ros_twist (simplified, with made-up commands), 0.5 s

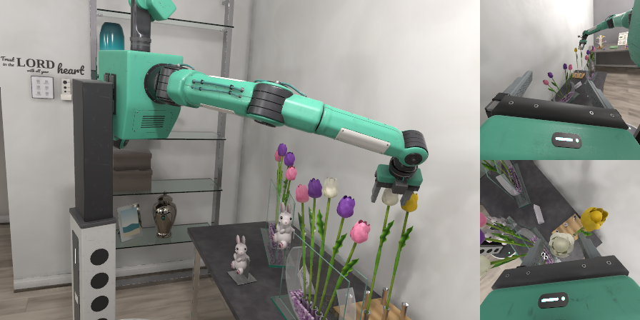R 501 -797 1207, 39 38 -84, 71 -71 0, 72. L 403 355 1460, 32 -95 -7, -87 -26 -41, 110. Base. Camera -474 -1342 1528, 59 77 -23, 80 -59 8

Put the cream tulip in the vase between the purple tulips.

right_twist: {linear: {x: 0.000, y: -0.001, z: -0.002}, angular: {x: 0.00, y: 0.00, z: 0.00}}
right_gripper: {position: 0.044}
left_twist: {linear: {x: 0.000, y: 0.000, z: 0.000}, angular: {x: 0.00, y: 0.00, z: 0.00}}
left_gripper: {position: 0.110}
cmd_vel: {linear: {x: 0.000, y: 0.000}, angular: {z: 0.000}}
